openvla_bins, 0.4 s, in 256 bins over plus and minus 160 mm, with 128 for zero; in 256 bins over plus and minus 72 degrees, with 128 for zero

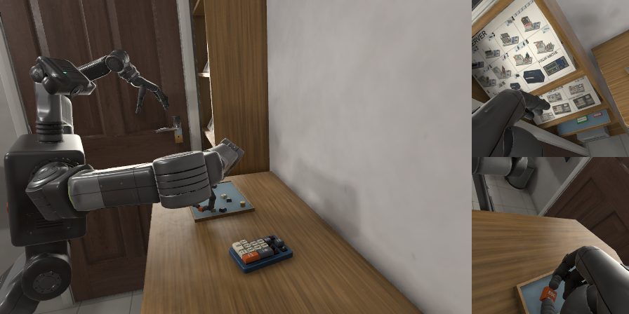R -108 170 934, 5 96 29, -83 -12 54, 5, tips 18 32 107, 18 60 108, 6 44 64, -10 41 57, -21 40 52. L -346 -200 1209, 5 96 29, -87 18 -46, 96, tips 15 12 123, 21 -106 124, 4 -106 125, -13 -107 122, -28 -104 102. Base. Camera 451, -5 -96 -29

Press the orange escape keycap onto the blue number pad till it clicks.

156 108 95 130 167 140 0 128 128 128 128 128 128 128 128 127 128 129 127 128 129 127 128 128 128 128 128 128 255 128 128 128 128 128 128 128 128 128 128 128 128 128 128 128 128 128 128
